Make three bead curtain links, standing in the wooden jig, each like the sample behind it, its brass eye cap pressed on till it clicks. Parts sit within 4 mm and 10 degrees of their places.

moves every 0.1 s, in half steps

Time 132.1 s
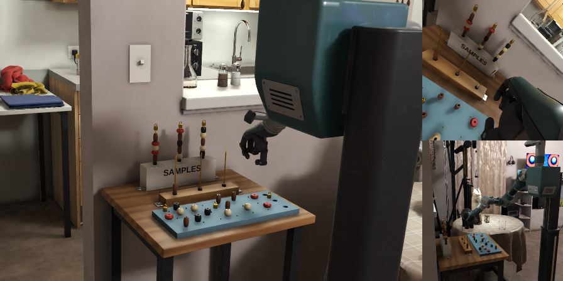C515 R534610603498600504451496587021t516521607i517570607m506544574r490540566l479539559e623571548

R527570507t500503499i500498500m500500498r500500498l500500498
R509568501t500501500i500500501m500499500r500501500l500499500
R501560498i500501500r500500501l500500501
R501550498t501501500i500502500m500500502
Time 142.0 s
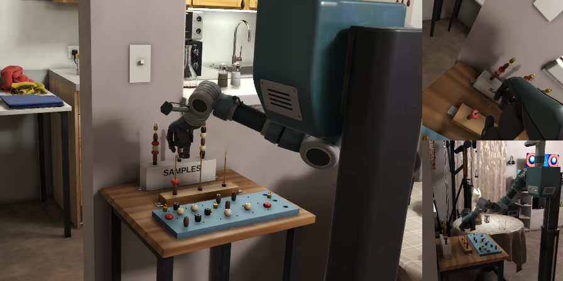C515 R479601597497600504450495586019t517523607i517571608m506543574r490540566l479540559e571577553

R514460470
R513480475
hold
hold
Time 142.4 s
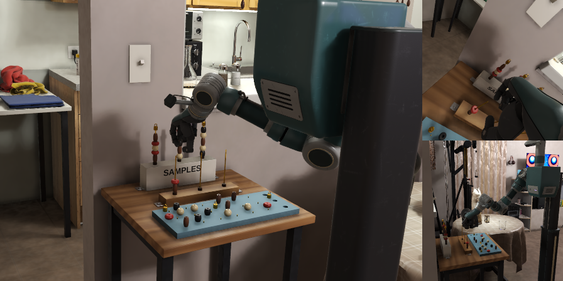C515 R481598593498600504450496586019t517523607i517571608m506543574r490540566l479540559e572578553

hold
hold
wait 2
Rt500498504i500503506m500500505
Rt501489513i501514515m499505523
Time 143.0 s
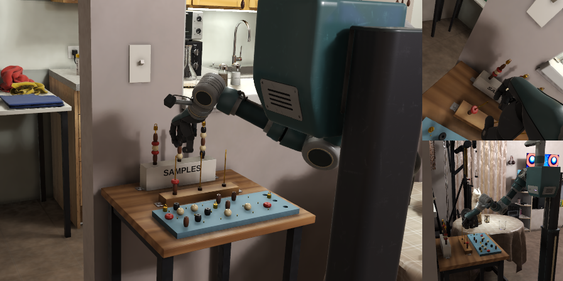C515 R481598593498600504450496586022t517521610i517574612m506543578r490540566l479540559e572577553

Rt502477517i503526516m498529544
Rt498470511i504525509m499552542
Rt498478503i506517501m500553524
Rt498489499m502534505
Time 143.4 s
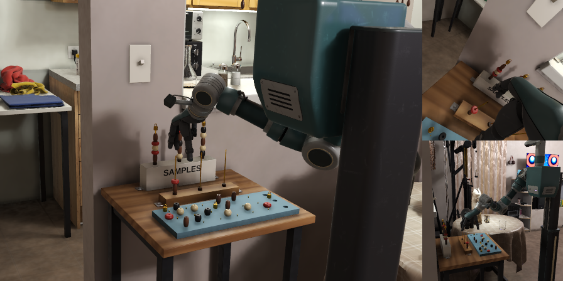C515 R481598594498600504450496586096t516490624i522604625m505597626r490540566l479540559e572577553

Rt499496499m502515499
Rm501505499
R500498493t499503501i500497501m500497500
R509498480500498500500t500509501i500492501m500490500
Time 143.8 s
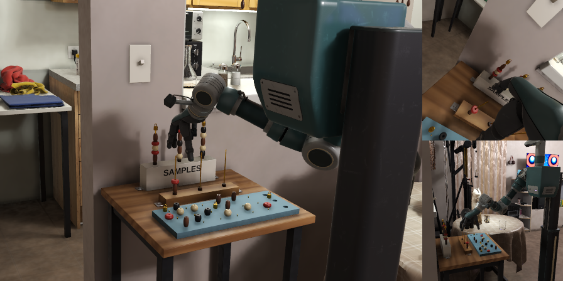C515 R481597593498600504450496586096t515490624i523603625m506603625r490540566l479540559e572577553

R519500462t500512501i500488501m500487500
R536504439501498498500t500512500i500489500m500488500e539516483
R549510424501496498500t500511499i500490499m500488500
R561526428498496499500t500512500i500490499m500488500
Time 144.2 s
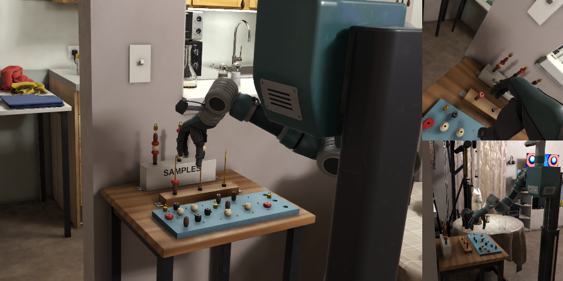C515 R490599580498600504448495585065t515506624i523587625m506586625r490540566l479540559e580581549

R568540438498496499500t500514500i500489500m500488500
R571554455500494500500t500513500i500487500m500488500
R572562468500494500500t500510500i500488500m500488500
R570566474t500508500i500493500m500495500
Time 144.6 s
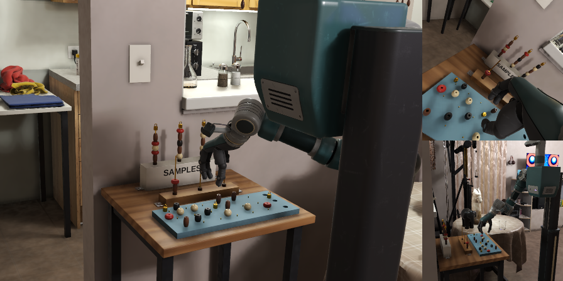C515 R506611571497600504445495583035t515521624i523572625m506571625r490540566l479540559e599584540

R565562475501496498500t500502500i500496500m500496500e583490476
R548552480501496498500t500503500i500497500
R530538489t500501500i500499500
R512520494t500506499i500497499m500497499r500500498l500500498
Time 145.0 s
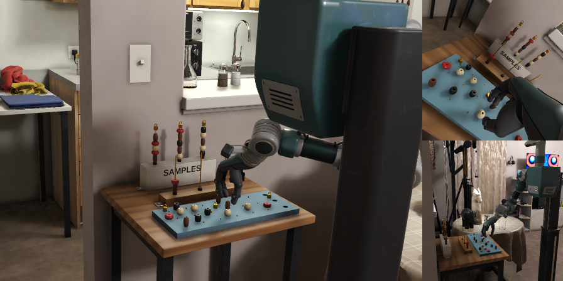C515 R515621568498600504443496582029t515524624i523569625m506568625r490540566l479540559e613583536

R502506497t500501500i501500500m500499500r499500500l500499500
Rt500504499i500498500m500498500r500500499l500500499
Rt500499501i500500501m500501501r500500501l500500501
R501502498
R500514500i500501500
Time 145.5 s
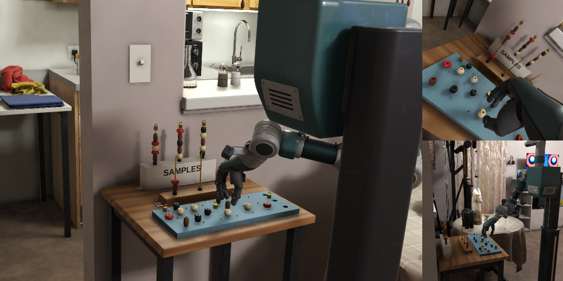C515 R516622568498600504443496582026t515526625i524568626m506568625r490540565l479539559e613583535

R500526500t500499500
R500532500
R500532497
R501528496
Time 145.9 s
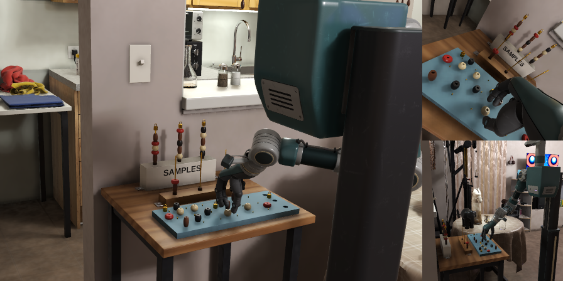C515 R516628569498600504443496582028t515525625i524568625m506568626r490540566l479539559e614583534

R500520497
R500510497
hold
R500500497
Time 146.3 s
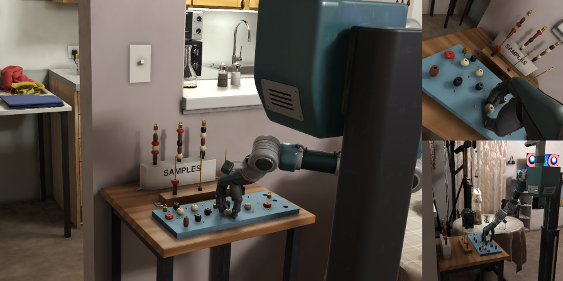C515 R516631569498600504443496582028t515525625i524568625m506568626r490540566l479539559e614584533

hold
Rt500504500i500498500m500497500
Rt500506500i500495500m500494500
Rt500506500
Rt500505500i500495500m500494500
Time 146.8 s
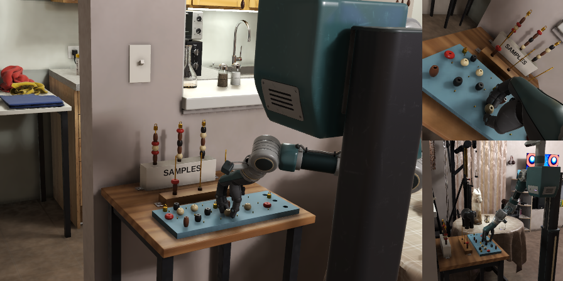C515 R516631569498600504443496582017t515531625i524564625m506562626r490540566l479539559e614584533

Rt500505500i500495500m500494500
Rt500503500i500497500m500494500
Rt500503499m500499499
Rt500508498i499497499m500498498r500500498l500500498
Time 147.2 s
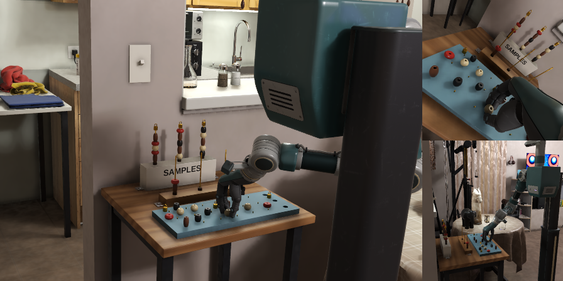C515 R516631569498600504443496582013t515532625i524562626m506559626r490540566l479539559e614584533

Rt500506498i499498499m500499498r500500497
R500490497r500500497l501500497
R498478499r500501498
R494462501r500501498l500501498
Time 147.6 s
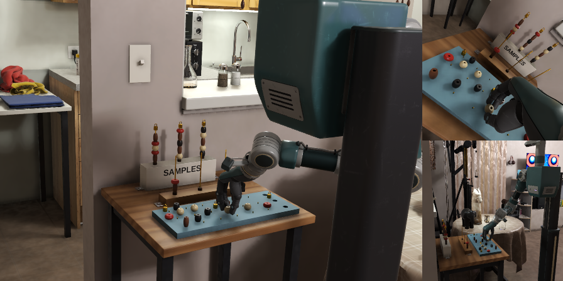C515 R516628569498600504443496582013t515533624i523563626m506560625r490541562l479539556e614583533

R489450505
R471442516
R451438531500502500500e444500541
R438438542498504499500e428498547
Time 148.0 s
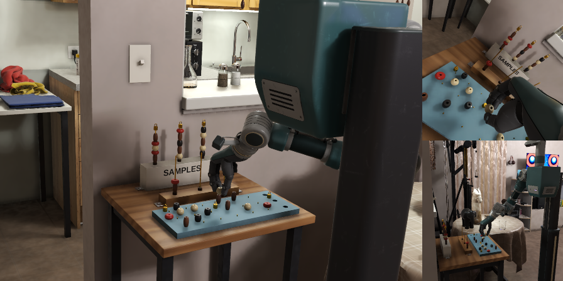C515 R508615574498600504444495583013t515533624i523563626m506560625r490541561l478540555e607583539

R433440546498506499500t501505499i500497499r500501499e420494544
R433442546500504500500e419490541
R434442544502504501500l501500499
R434440544502504501500
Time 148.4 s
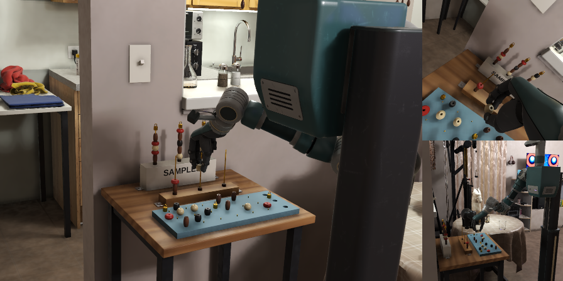C515 R494603585498600504447496585013t515533625i524562625m506560625r490542560l479540555e589582548

R433442546500504500500
R438450546500504500500r499500499
R443460543500504500500t501506498
R455474536
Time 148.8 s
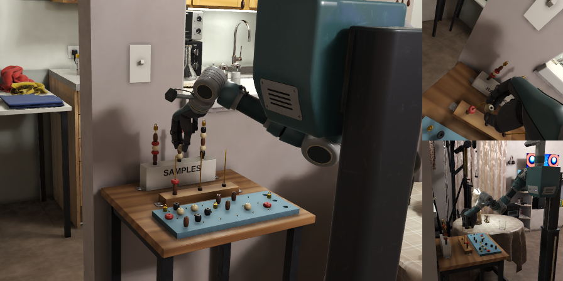C515 R481593595499600503449497586013t515533624i524563625m506560625r490542560l479540554e572576555

R469488527
R485496514
hold
R500500497502500501500
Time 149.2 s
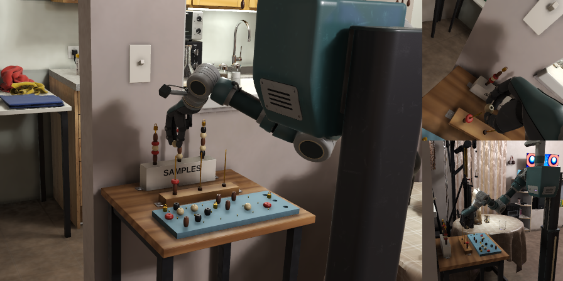C515 R478593598498600503449496586013t516533624i524563625m506560625r490542560l479540554e568573556

hold
R500502497
R501510496
R499520494
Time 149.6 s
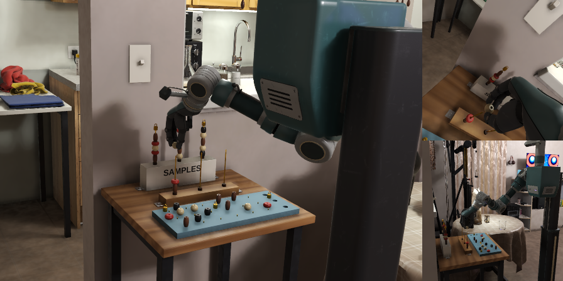C515 R478594598498600504449496586013t516533624i524563625m506560625r490542560l479540554e568574556

R501524496
R500522497
R500520500
R500514500
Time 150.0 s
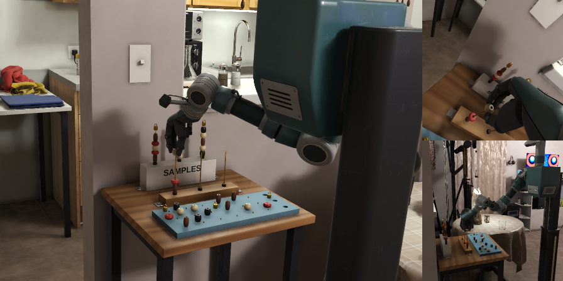C515 R478599598498600504449496586013t516533624i524563625m506560625r490542560l479540554e569575554

R500512500
R500510497
R500506497
R500502497
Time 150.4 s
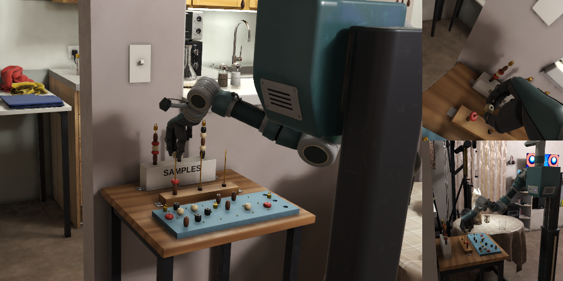C515 R478601598498600504449496586013t516533624i524563625m506560625r490542560l479540554e570576554

Rt500505499i499496499l500500499
hold
R500502497
R500516497e503500502
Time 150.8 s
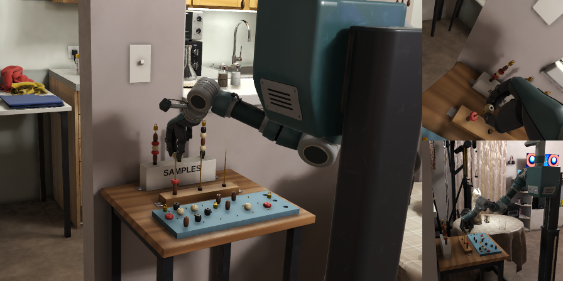C515 R478602598498600504449496586013t515533624i524562625m506560625r490542559l478540553e570576554

R500534497e507504497
R500552497e507508490
R500562497
R500556497
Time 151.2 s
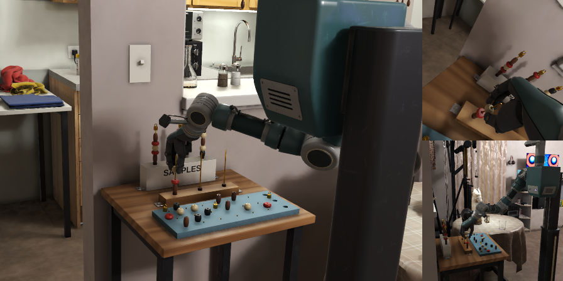C515 R478613598498600503449496586013t515533624i524562625m506560625r490542559l478540553e571578552

R500540497
R500520497
R500506497
hold
hold
